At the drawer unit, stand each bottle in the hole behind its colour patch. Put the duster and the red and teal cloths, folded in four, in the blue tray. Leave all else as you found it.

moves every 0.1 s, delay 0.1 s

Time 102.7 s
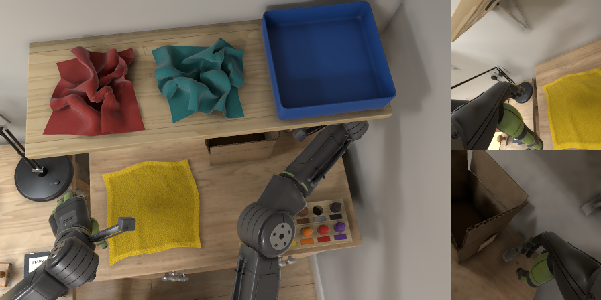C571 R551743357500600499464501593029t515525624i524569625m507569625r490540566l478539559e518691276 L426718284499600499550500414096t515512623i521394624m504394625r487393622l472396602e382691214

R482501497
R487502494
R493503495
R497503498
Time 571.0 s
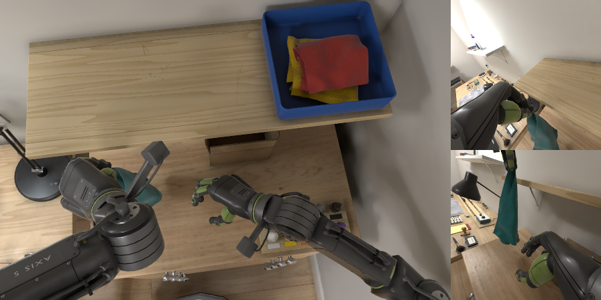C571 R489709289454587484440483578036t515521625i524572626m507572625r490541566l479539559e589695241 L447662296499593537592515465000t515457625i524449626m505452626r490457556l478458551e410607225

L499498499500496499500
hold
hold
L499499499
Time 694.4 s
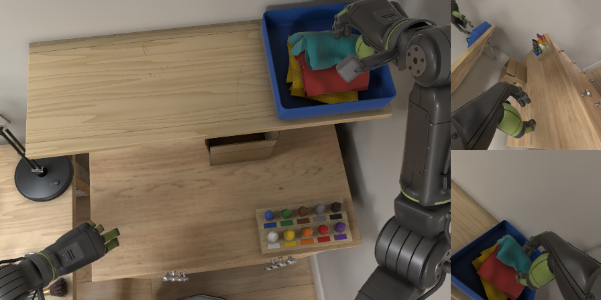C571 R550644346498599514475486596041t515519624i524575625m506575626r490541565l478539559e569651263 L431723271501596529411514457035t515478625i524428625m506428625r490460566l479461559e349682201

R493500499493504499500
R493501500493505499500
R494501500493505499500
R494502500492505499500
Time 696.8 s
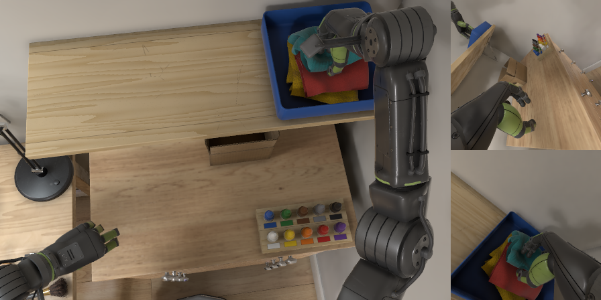C571 R545655348501600495487505599031t515524624i524570625m506569625r490541565l478539559e562649266 L431723271501596529411514457035t515478625i524428625m506428625r490460566l479461559e349682201

R499499502t500504500i500495500m500495500
R500499501t500504500i500494500m500494500
R500500501t500504500i500494500m500495500
R500500501t500504500i500494500m500494500
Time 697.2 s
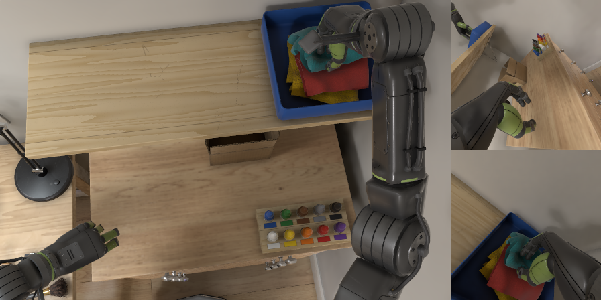C571 R545655349501600495487505599019t515528624i524563626m506562626r490541565l478539559e560648267 L431723271501596529411514457035t515478625i524428625m506428625r490460566l479461559e349682201

R499499501t500504500i500494500m500494500
Rt500505500i500494500m500494500
R499499500t500505500i500494500m500494500
Rt500505500i500493500m500494500
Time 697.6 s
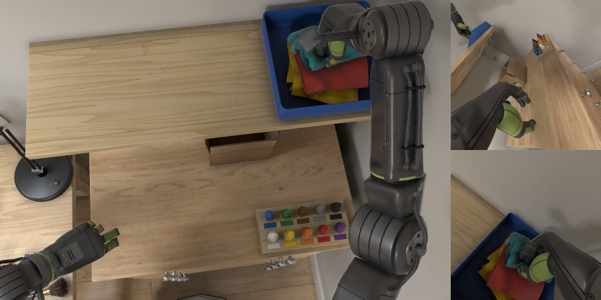C571 R545655350501600495487505599007t515533625i524556626m506555626r490541565l478539559e559648267 L431723271501596529411514457035t515478625i524428625m506428625r490460566l479461559e349682201

R500499500t500506500i500493499m500494500
Rt500506499i500494498m500494499
Rt500508500
Rt500506499i499499500
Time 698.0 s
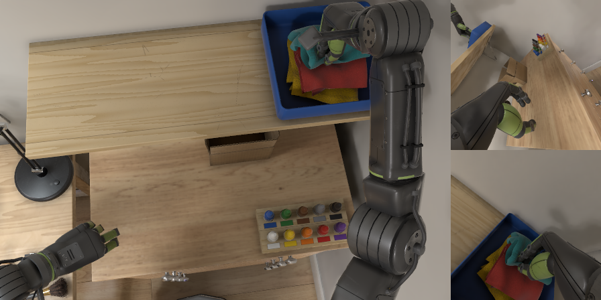C571 R545655351501600495487505599000t515535625i525549625m507551627r490541565l478539559e558647267 L431723271501596529411514457035t515478625i524428625m506428625r490460566l479461559e349682201

Rt500511497i498496499m499493497r500500499l501500499
Rt501516494i497492497m499490495r500500497l501500497
Rt501519494i497491497
Rr500500497l501500497
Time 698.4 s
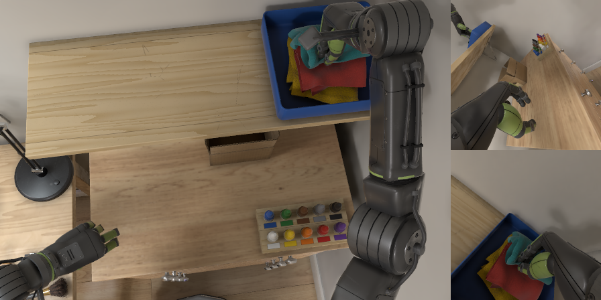C571 R545655351501600495487505599000t515535626i524549625m508549626r490541563l479539557e558647267 L431723271501596529411514457035t515478625i524428625m506428625r490460566l479461559e349682201

Rr500500497
Rt501520493l500500498
Rr500500497l500500498
Rl500500498
Rr500501497l500501498
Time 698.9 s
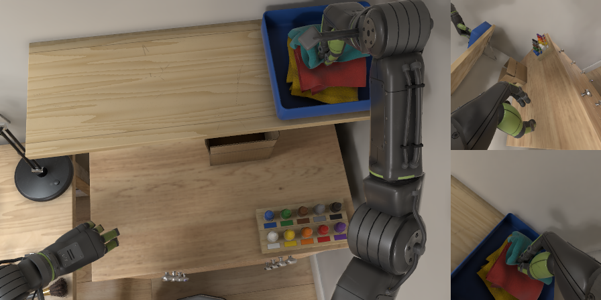C571 R545655351501600495487505599000t515535626i524548625m508549626r490541560l479539554e558647267 L431723271501596529411514457035t515478625i524428625m506428625r490460566l479461559e349682201

hold
Rl500501499
Rr499501499l500501499
R499499497
R499499496r500501499l500501499
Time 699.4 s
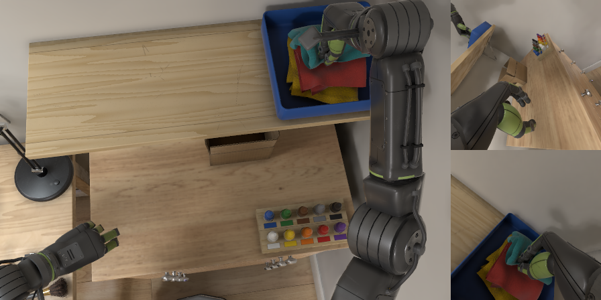C571 R545655351501600495487505599000t515535626i524548625m508549626r490542557l478541552e558647267 L431723271501596529411514457035t515478625i524428625m506428625r490460566l479461559e349682201

R500499495r500501499
R500499495
R500499494
R500499494
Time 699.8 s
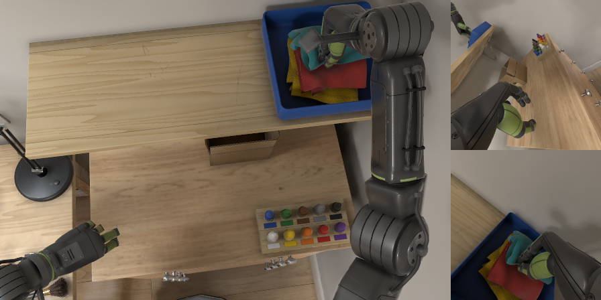C571 R545655350501600495487505599000t515535626i524547625m508549626r490543556l478542551e560648267 L431723271501596529411514457035t515478625i524428625m506428625r490460566l479461559e349682201

R501499494
R500498495
R500497495
R500495496
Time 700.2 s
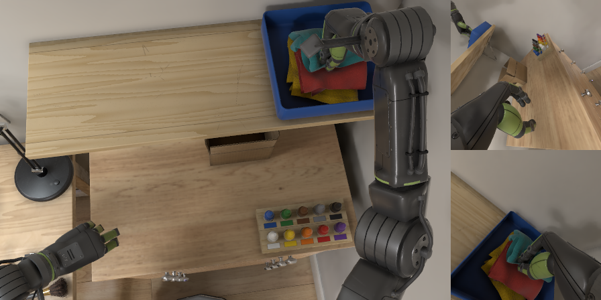C571 R545655348501600495487505599000t515535626i524547625m508549626r490543556l478542551e562649266 L431723271501596529411514457035t515478625i524428625m506428625r490460566l479461559e349682201

R500494497
R499493497
R499493498
R499493498
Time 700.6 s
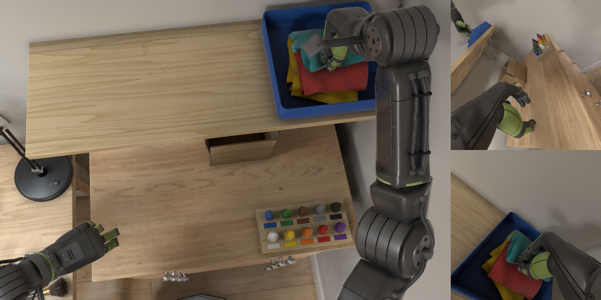C571 R545653347501600495487505599000t515535626i524547625m508549626r490543556l478542551e561648266 L431723271501596529411514457035t515478625i524428625m506428625r490460566l479461559e349682201

hold
hold
hold
R500497498
R500495498
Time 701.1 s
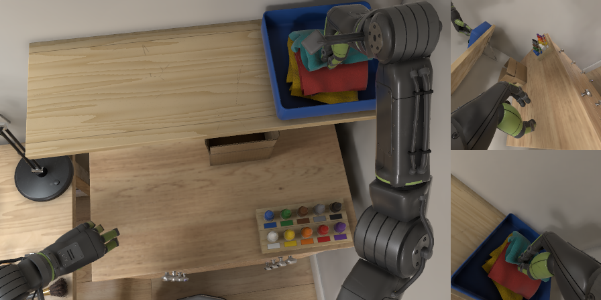C571 R545652347501600495487505599000t515535626i524547625m508549626r490543556l478542551e560647266 L431723271501596529411514457035t515478625i524428625m506428625r490460566l479461559e349682201

R500494498
R500494498
R499493499
R499493499
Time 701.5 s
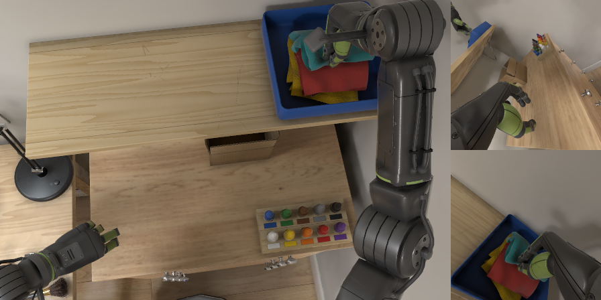C571 R545650347501600495487505599000t515535626i524547625m508549626r490543556l478542551e560646266 L431723271501596529411514457035t515478625i524428625m506428625r490460566l479461559e349682201

R499494498
R500496498
hold
hold
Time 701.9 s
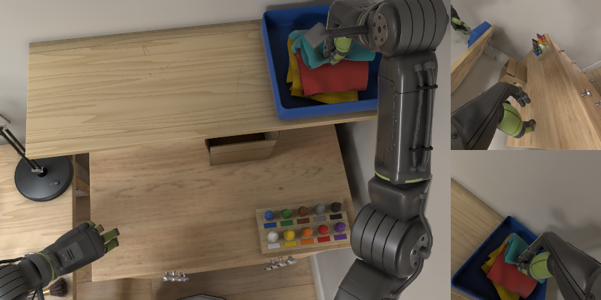C571 R545648347501600495487505599000t515535626i524547625m508549626r490543556l478542551e558644266 L431723271501596529411514457035t515478625i524428625m506428625r490460566l479461559e349682201

hold
R500498498
R500496497
R499494496
R499492496
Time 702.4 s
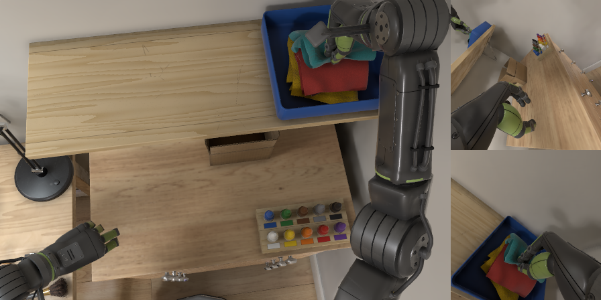C571 R545647347501600495487505599000t515535626i524547625m508549626r490543556l478542551e558643266 L431723271501596529411514457035t515478625i524428625m506428625r490460566l479461559e349682201

R499490495
R499489494
R499490493
R499490491501500500500
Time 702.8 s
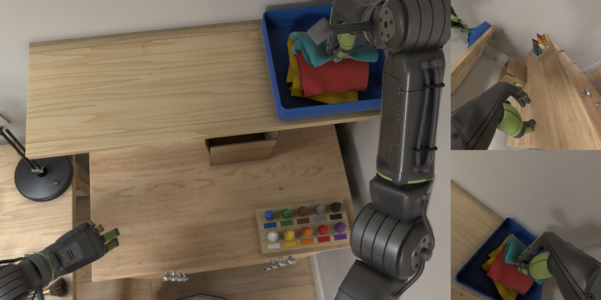C571 R545644345501600495487505599000t515535626i524547625m508549626r490543556l478542551e557641266 L431723271501596529411514457035t515478625i524428625m506428625r490460566l479461559e349682201

R499491490502500500500
R499493490503500500500
R500495490502500501500
R500496492502500501500
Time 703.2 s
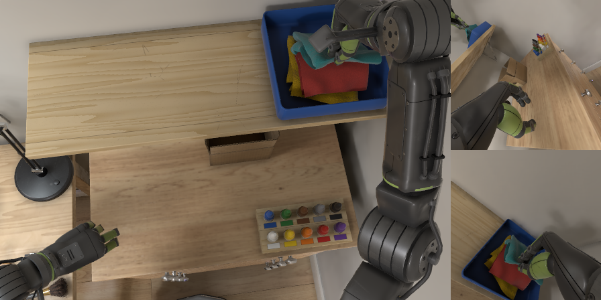C571 R545640342501600498487502599000t515535626i524547625m508549626r490543556l478542551e560642265 L431723271501596529411514457035t515478625i524428625m506428625r490460566l479461559e349682201

R499497494
R499497496
R499498497
hold
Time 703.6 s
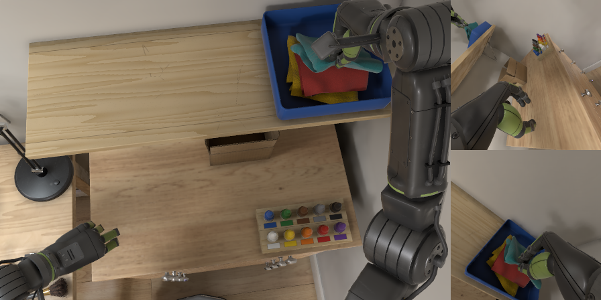C571 R545640340500600500487500599000t515535626i524547625m508549626r490543556l478542551e562643264 L431723271501596529411514457035t515478625i524428625m506428625r490460566l479461559e349682201

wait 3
R500500498
R500502497
R500504495
R500506494
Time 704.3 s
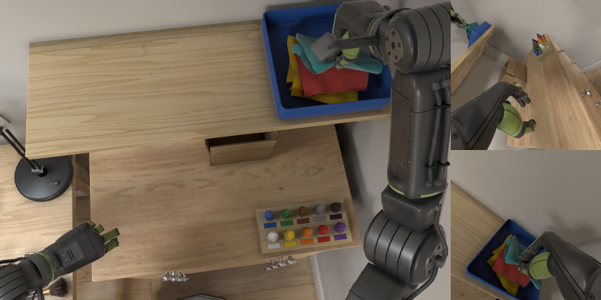C571 R545640340500600500487500599000t515535626i524547625m508549626r490543556l478542551e563644264 L431723271501596529411514457035t515478625i524428625m506428625r490460566l479461559e349682201

R501509493
R500510493
R500511494499499500500
R500512495498499500500
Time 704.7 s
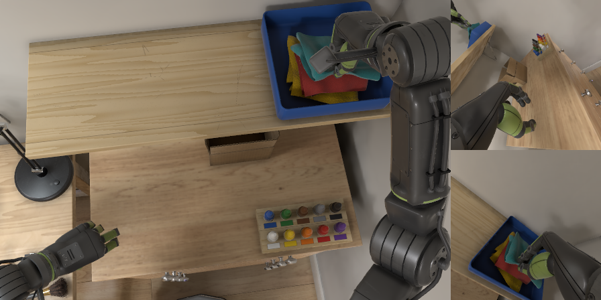C571 R545644338500600500487500599000t515535626i524547625m508549626r490543556l478542551e567648263 L431723271501596529411514457035t515478625i524428625m506428625r490460566l479461559e349682201

R500513495498500500500e507506498
R500511496498500499500
R500509497498500499500
R499507497
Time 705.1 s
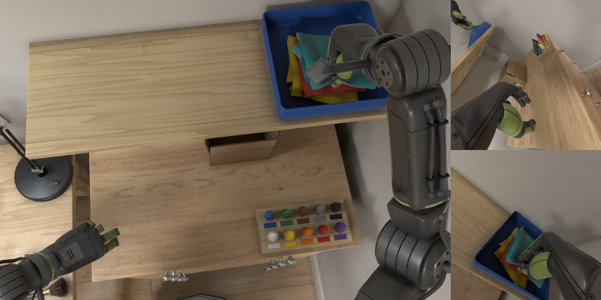C571 R545650336501600497486503599000t515535626i524547625m508549626r490543556l478542551e570651262 L431723271501596529411514457035t515478625i524428625m506428625r490460566l479461559e349682201

R499505497499500500500
R500502498
hold
hold
